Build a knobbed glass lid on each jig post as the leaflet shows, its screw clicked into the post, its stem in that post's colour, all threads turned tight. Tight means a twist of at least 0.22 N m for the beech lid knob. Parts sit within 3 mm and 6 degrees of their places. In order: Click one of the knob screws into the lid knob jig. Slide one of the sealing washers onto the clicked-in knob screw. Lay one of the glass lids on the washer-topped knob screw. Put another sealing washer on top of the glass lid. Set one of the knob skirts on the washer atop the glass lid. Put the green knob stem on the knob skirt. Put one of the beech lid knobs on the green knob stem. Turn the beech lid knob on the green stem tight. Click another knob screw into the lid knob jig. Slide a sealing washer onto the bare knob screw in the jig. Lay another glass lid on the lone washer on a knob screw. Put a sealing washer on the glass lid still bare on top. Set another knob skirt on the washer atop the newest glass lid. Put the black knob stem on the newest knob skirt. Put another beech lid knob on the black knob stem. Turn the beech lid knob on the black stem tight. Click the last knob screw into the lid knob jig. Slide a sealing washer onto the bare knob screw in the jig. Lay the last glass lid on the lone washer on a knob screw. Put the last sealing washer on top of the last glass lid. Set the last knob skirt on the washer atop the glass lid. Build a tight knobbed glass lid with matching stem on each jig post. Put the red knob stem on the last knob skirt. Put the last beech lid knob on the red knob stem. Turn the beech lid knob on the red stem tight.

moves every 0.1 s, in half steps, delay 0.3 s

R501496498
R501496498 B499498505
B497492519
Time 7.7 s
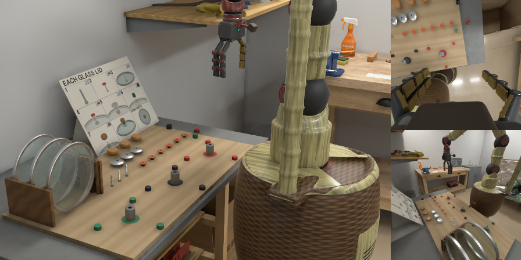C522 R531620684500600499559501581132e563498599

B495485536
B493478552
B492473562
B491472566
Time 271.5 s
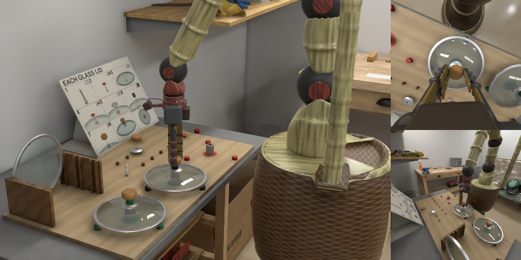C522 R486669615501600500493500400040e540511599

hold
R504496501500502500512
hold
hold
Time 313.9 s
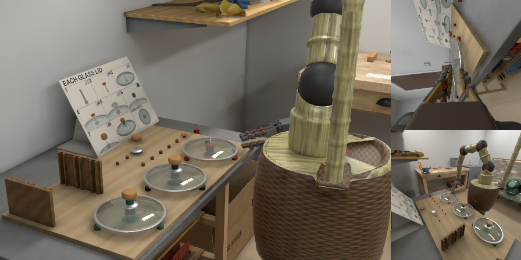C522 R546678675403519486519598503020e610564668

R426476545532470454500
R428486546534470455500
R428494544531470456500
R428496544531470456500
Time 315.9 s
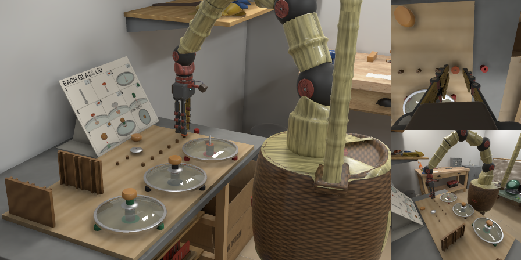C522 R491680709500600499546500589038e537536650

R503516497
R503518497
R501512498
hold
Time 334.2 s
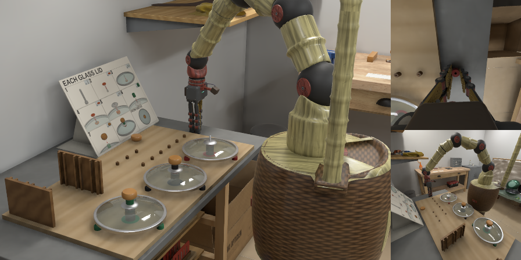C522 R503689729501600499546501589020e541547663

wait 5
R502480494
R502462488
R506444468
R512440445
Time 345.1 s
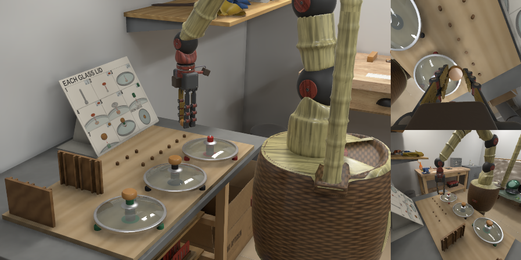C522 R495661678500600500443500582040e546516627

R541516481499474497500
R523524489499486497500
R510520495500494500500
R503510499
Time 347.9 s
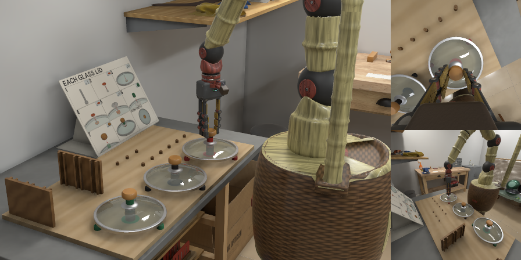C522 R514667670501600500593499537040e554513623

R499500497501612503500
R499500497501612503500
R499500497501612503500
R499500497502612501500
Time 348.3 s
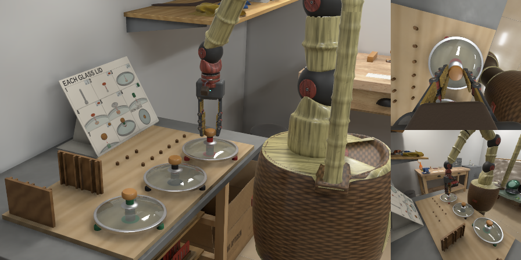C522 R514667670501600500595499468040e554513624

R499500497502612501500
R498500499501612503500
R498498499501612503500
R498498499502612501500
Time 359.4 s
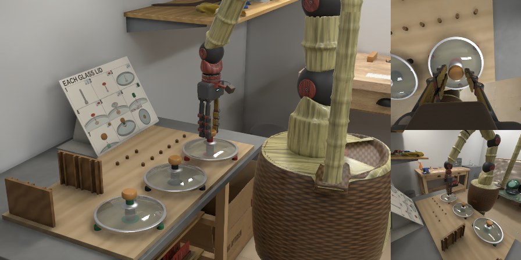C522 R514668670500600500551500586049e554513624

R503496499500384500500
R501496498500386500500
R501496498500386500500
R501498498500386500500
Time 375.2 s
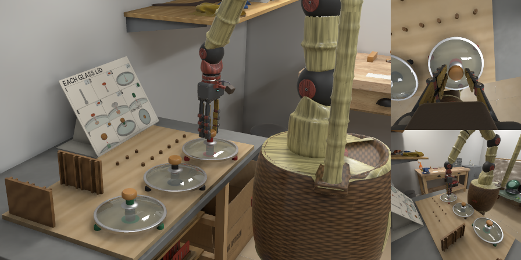C522 R514668670500600500552500585049e554513624

R501496498500386500500
R503496499500386500500
R501496498500384500500
R501498496500384500500
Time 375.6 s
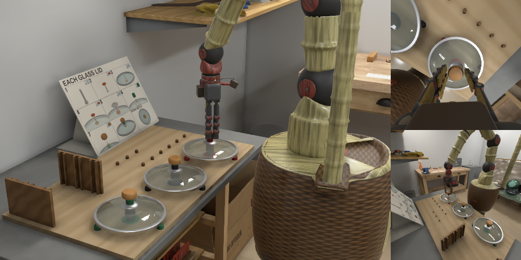C522 R514668670501600500471500596049e553513624

R501498496500386500500
R501496498500386500500
R503496499500386500500
R503496499500394500500
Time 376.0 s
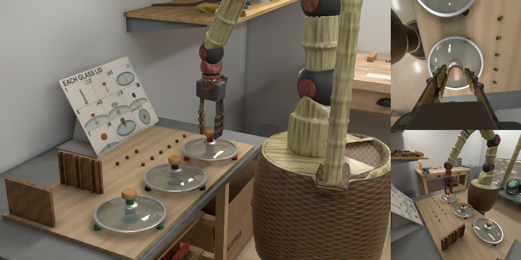C522 R514668670500600500409500542049e553513624

R501498496500432500500
R501496498500474500500
hold
R501496498500500500486
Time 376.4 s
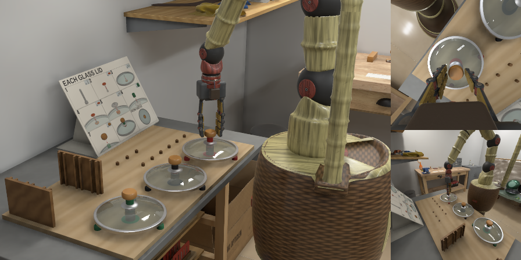C522 R514668670500600500407500464049e553513624

hold
hold
R503498499
hold
hold
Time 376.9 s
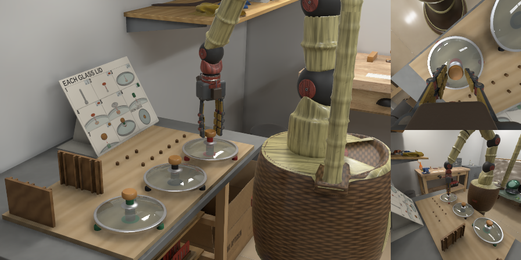C522 R514668670501600500412500453049e553513624

hold
hold
R501496498500500500493
R501498498500500500504
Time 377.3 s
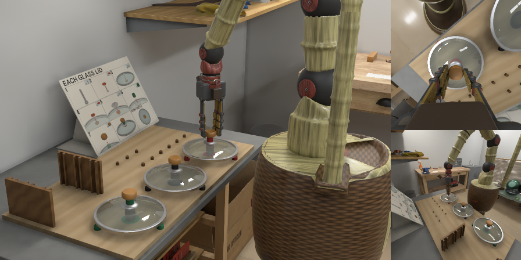C522 R514668670501600500412500453040e553513624

R501498498500502500500
R503498499500508500500
R503498499502520501500
R501498498502556501500
R501498498500592500500
R501498498500610500500
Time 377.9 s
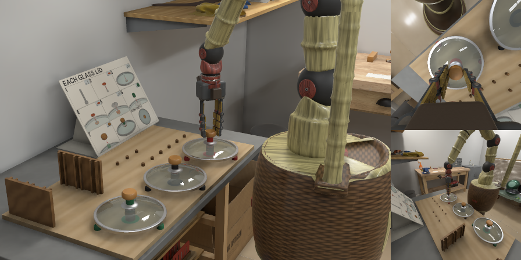C522 R514668670501600499410500456040e553513625

R503498499502614501500
R501498496502614501500
R501498498502614501500
R501498498499614502500
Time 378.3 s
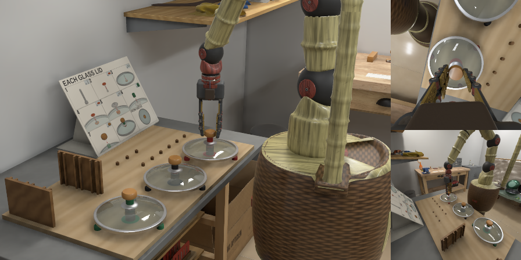C522 R514668670501600500402501521040e553513624

R501498498499614502500
R501498498502614501500
R501498498502614501500
R501498498502614501500
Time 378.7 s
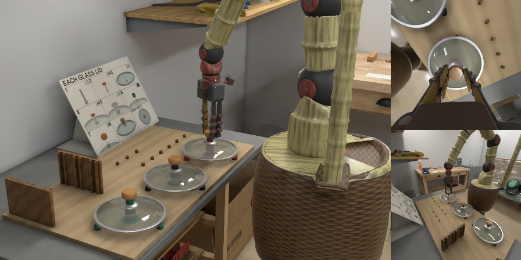C522 R514668670501600500449501586040e553513624

R501498498499614502500
R501498498502614501500
R501498498502614501500
R501498498502612501500
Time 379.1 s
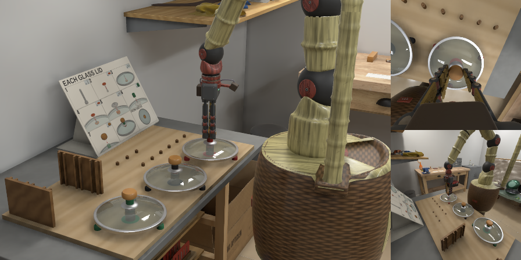C522 R514668670501600499539500592040e553513624

R501498498502614501500
R501498498502614501500
R503498499500614500500
R503498499499614502500
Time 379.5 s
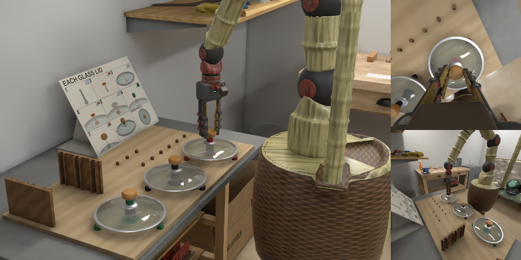C522 R514668670501600500594499534040e553513624

R503498499502614501500
R501498498502614501500
R501498498500614500500
R501498498500614500500
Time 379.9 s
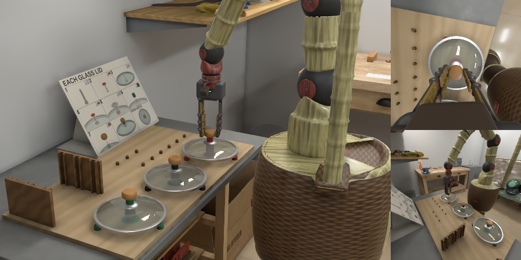C522 R514668670500600499593500463040e553513624

R503498499500614500500
R503498499502612501500
R503498499502614501500
R501498498500614500500
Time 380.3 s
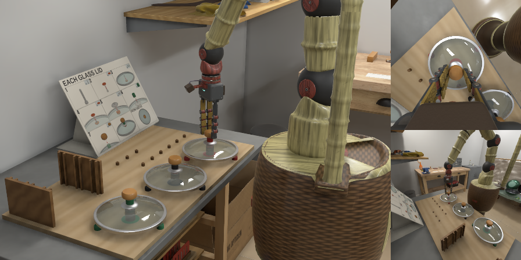C522 R514668670501600500535499406040e553513624

R503498499500606500510
R503496499500568500509
hold
R503496499502504501500
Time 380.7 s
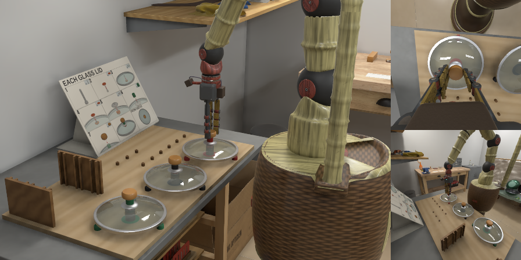C522 R514668670501600499456500410040e553513624

R501496498
hold
hold
hold
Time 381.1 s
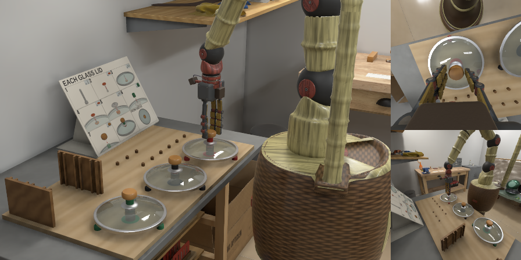C522 R514668670500600500438500421049e554513624

R501496498500454500500
R503496497500408500500
R503498497500388500500
R501498498500388500500
R501496498498388499500
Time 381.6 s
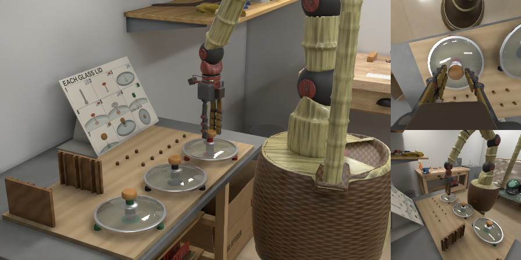C522 R514668670500600500448500415049e553513624

R501496498499388497500
R503496499500388500500
R501498498500386500500
R503496499500386500500
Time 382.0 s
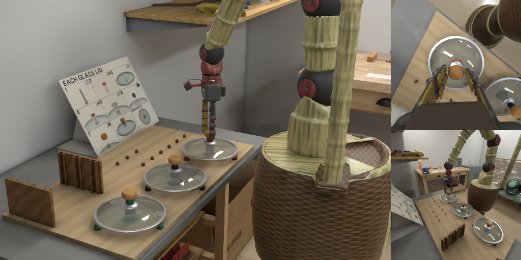C522 R514668670500600500527500404049e553513624

R501496498500388500500
R501496498500388500500
R501498496500388500500
R503498497500388500500
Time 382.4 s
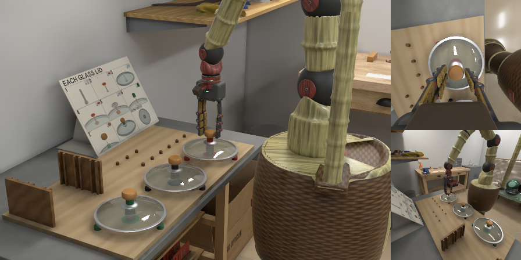C522 R514668670501600500589499454049e553513624

R503498499500388500500
R501496498500386500500
R501496498501386498500
R501496498501388498500
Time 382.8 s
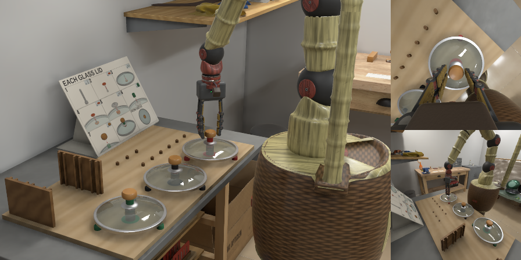C522 R514668670500600500590500543049e553513624

R501498498500388500500
R503498499500388500500
R503498499500388500500
R501496498500386500500
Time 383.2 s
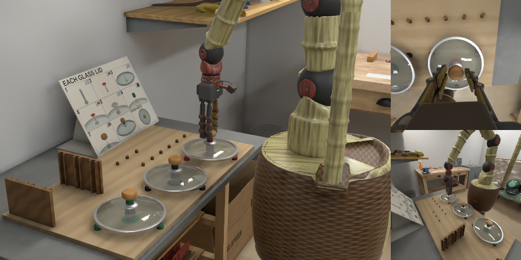C522 R514668670501600500530500595049e553513624

R501496496500386500500
R501496496500388500500
R501498498500388500500
R501498498501388498500
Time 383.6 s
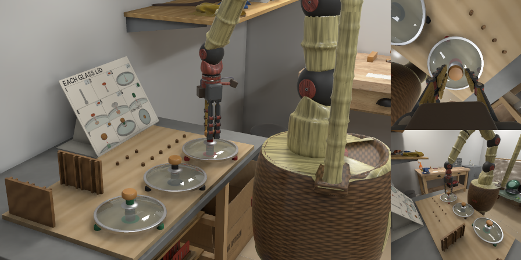C522 R514668670500600500450500587049e553513624

R503496499501388498500
R503496499500386500500
R503496499500394500500
R501498496500434500500
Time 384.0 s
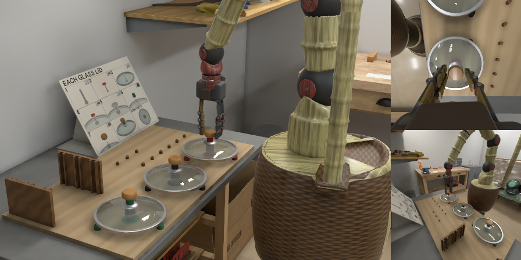C522 R514668670501600500406501533049e553513625

R501496496500474500500
hold
R501496498500500500485
hold
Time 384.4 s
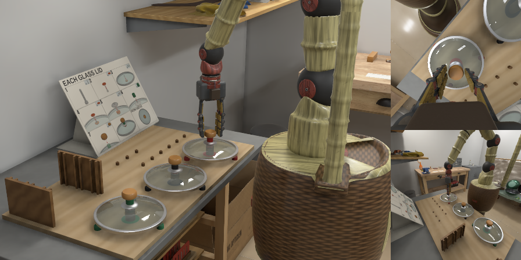C522 R514668670501600500406501465049e553513624

hold
hold
hold
hold
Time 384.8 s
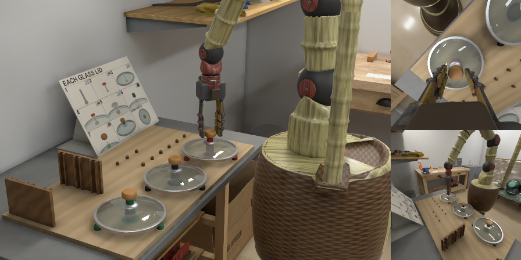C522 R514668670501600500407501463049e553513624

hold
R503498499500500500493
R503498499500500500504
hold
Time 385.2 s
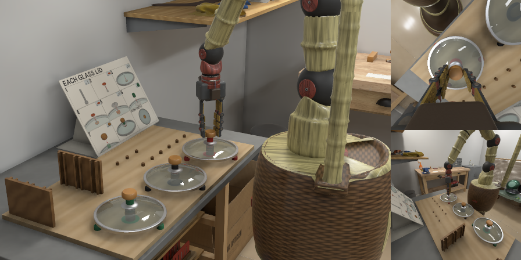C522 R514668670501600500407501463040e553513624

R503498499500502500500
R503498499500508500500
R503500499500522500500
R501500498502558501500
R501500498502594501500
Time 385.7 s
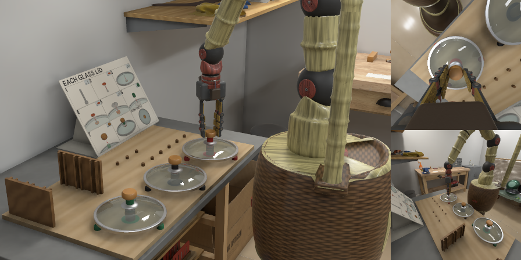C522 R514668670501600500407500463040e553513625

R503500499500612500500
R503500499500614500500
R503500499500616500500
R501500498502616501500
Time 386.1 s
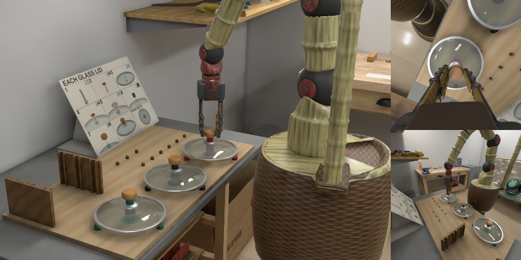C522 R514668670500600500400500501040e553513624

R501500498502616501500
R501500498500616500500
R503498499500616500500
R503498499502616501500
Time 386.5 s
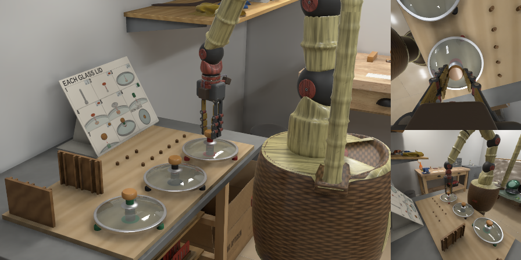C522 R514668670501600500434501575040e553513625

R501498498502616501500
R501498498502614501500
R501498498502614501500
R501498498502616501500
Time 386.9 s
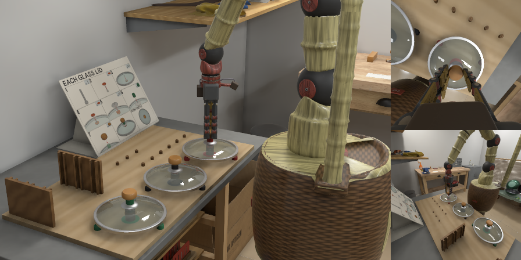C522 R514668670501600500511500599040e553513624

R501498498502616501500
R501498498499614502500
R501498498499614502500
R501498498500616500500
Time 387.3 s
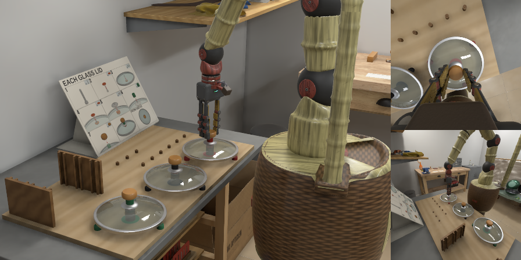C522 R514668670501600500587499550040e553513624

R501498498502616501500
R501496498502616501500
R503496499501618503500
R502496501501618503500
